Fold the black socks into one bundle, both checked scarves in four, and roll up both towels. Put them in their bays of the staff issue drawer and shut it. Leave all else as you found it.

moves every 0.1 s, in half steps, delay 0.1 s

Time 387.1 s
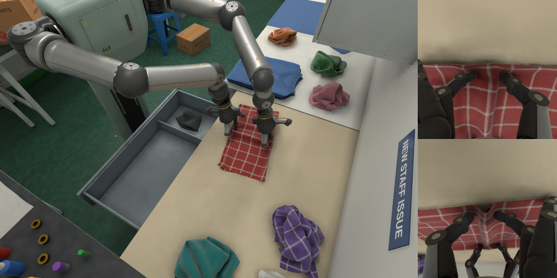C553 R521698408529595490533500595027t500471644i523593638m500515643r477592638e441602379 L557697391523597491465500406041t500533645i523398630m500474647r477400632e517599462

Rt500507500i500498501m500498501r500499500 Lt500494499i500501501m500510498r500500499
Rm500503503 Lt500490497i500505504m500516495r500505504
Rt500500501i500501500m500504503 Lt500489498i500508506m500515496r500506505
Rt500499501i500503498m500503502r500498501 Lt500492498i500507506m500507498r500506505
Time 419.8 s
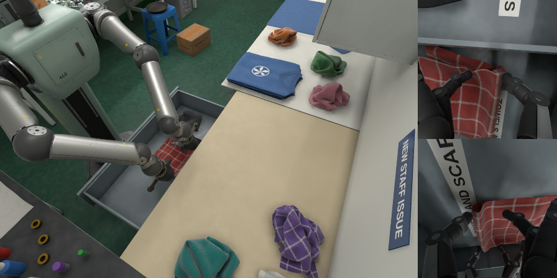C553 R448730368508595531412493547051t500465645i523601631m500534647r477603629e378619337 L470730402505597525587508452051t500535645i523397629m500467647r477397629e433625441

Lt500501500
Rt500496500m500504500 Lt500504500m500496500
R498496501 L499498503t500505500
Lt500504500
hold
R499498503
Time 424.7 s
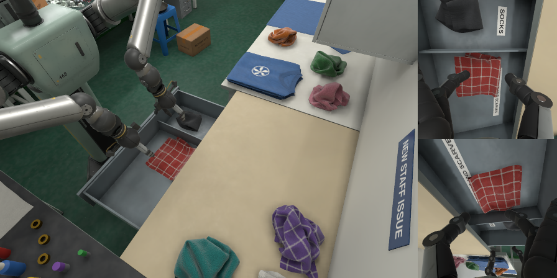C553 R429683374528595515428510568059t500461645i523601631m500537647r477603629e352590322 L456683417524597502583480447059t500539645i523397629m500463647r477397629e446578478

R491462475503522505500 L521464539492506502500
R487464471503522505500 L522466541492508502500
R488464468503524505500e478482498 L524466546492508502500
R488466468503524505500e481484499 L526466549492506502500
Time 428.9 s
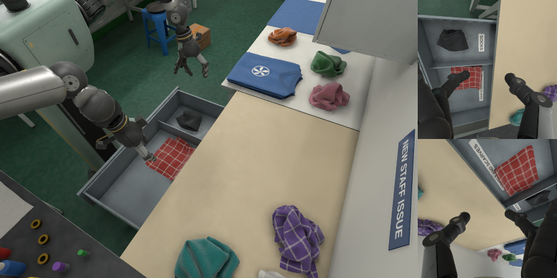C553 R451646349523597513449500586059t500461645i523601631m500537647r477603629e367563304 L484646443523597488584474453059t500539645i523397629m500463647r477397629e445557520

B549466557
B545469553
B539473545
B531478536
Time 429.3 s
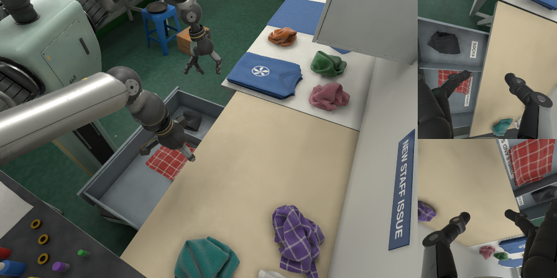C553 R479646349520597517436500577059t500461645i523601631m500537647r477603629e405563290 L496646446524597492591474467059t500539645i523397629m500463647r477397629e445556517

B521485525
B508493511
hold
hold
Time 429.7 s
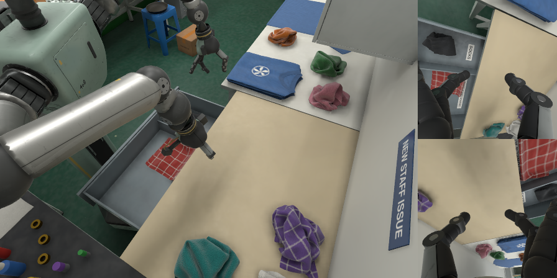C553 R490646350519597518431500572059t500461645i523601631m500537647r477603629e423563285 L501646448525597493593475473059t500539645i523397629m500463647r477397629e445556515

hold
hold
hold
hold
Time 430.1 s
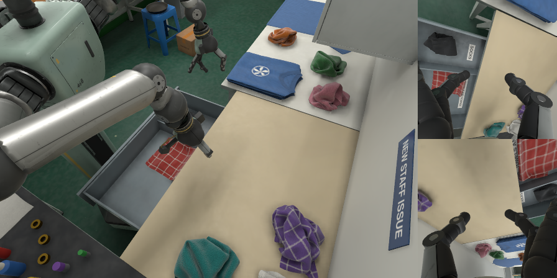C553 R489646351519597518431500572059t500461645i523601631m500537647r477603629e423563286 L500646449525597493593474473059t500539645i523397629m500463647r477397629e444556515

hold
L494496501500500500500
hold
Rt500499500m500501500
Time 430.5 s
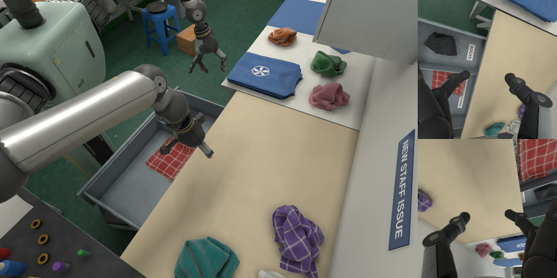C553 R489646351519597518431500573059t500461645i523601631m500537647r477603629e423563286 L500646449525597493593474473059t500539645i523397629m500463647r477397629e445556515

R509504493492490499500t500496500m500504500
R520508484484478498500t500492500m500508500
R526508479479472496500
R526508479477470494500
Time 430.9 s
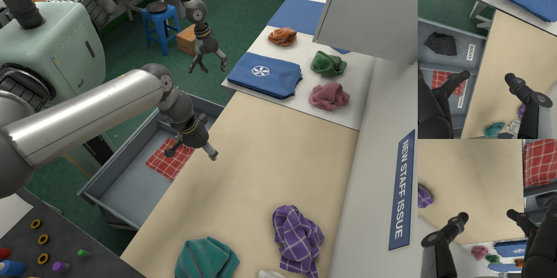C553 R492647348519597512424506564068t500457645i523601631m500542647r477603629e425562288 L500646449525597493593475473059t500539645i523397629m500463647r477397629e445556515

R524508479478472496500
R526508479478472496500
R526508477479472494500
R526508477479472494500
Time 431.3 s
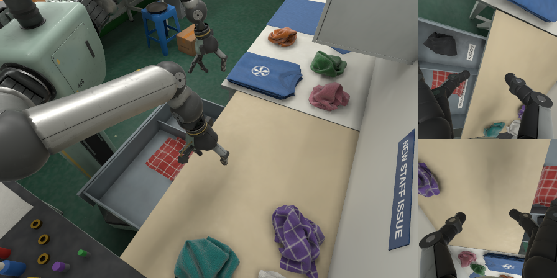C553 R498649343520598501412518544074t500453645i523601631m500545647r477603629e430560294 L500646449525597493593475473059t500539645i523397629m500463647r477397629e445556515

R526508479478470496500
R526508479478472496500e519490530
R524510479477472494500e517490528
R526508479477472494500
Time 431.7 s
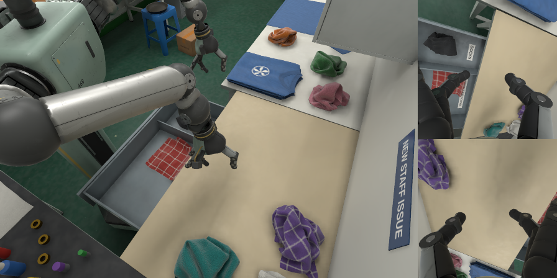C553 R505652338525596490406526520074t500453645i523601631m500545647r477603629e433558299 L500646449525597493593475473059t500539645i523397629m500463647r477397629e445556515

R524510477478472496500
R524510477479472496500
R526510477479472494500
R526510477477470494500e512520503
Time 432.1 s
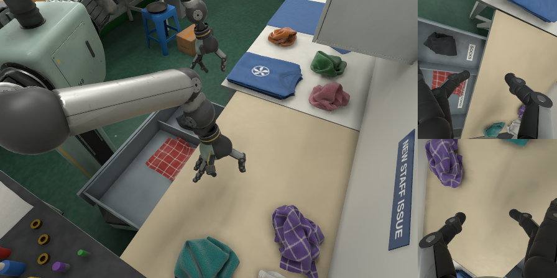C553 R511654333531593480405531495074t500453645i523601631m500545647r477603629e436557303 L500646449525597493593475473059t500539645i523397629m500463647r477397629e445556515

R524510475478472496500e514532495
R523510473478472496500e511532493
R526508477477472494500e510522499
R526510477477472494500e508522497
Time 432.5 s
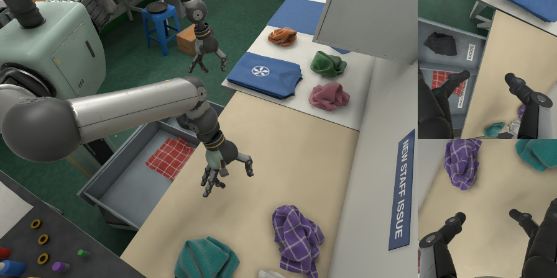C553 R517657328539588473410531469074t500453645i523601631m500545647r477603629e438562302 L500646449525597493593475473059t500539645i523397629m500463647r477397629e445556515

R524510477479472496500e505526491
R524510475479470496500e503524490
R526508475479470494500e501522488
R524508475479472494500e501526486
